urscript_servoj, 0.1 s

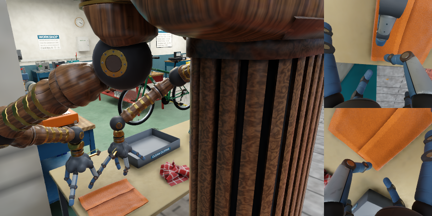R joints 20 74 -121 83 75 -58 76, 645 -37 96, 0 0 -100, 100 -8 0, 55, tips 0 -37 179, 146 0 157, 0 37 179, -146 0 158. L joints 40 67 -114 87 66 -67 106, 657 187 96, 0 0 -100, -65 -76 0, 55, tips 0 37 179, 145 0 158, 0 -37 179, -146 0 157. Torso joints 574. Base. Camera -330 498 789, 72 -63 -29, -66 -75 -3
servoj([0.3493, 1.2871, -2.1083, 1.4435, 1.3083, -1.0208, 1.3338]) # right
rq_move(183) # right
set_thumb([0.000, -0.037, 0.179]) # right
set_index([0.146, 0.000, 0.157]) # right
set_middle([0.000, 0.037, 0.179]) # right
set_ring([-0.146, 0.000, 0.158]) # right
servoj([0.7056, 1.1680, -1.9900, 1.5129, 1.1536, -1.1620, 1.8458]) # left
rq_move(183) # left
set_thumb([0.000, 0.037, 0.179]) # left
set_index([0.145, 0.000, 0.158]) # left
set_middle([0.000, -0.037, 0.179]) # left
set_ring([-0.146, 0.000, 0.157]) # left
set_torso([0.574])
set_base([0.000, 0.000, 0.0000])

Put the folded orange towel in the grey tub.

servoj([0.3408, 1.2754, -2.0842, 1.3925, 1.3256, -1.0320, 1.3626]) # right
servoj([0.6780, 1.1720, -1.9774, 1.4712, 1.1677, -1.1548, 1.7665]) # left
set_index([0.146, 0.000, 0.157]) # left
set_base([0.000, 0.000, 0.0001])
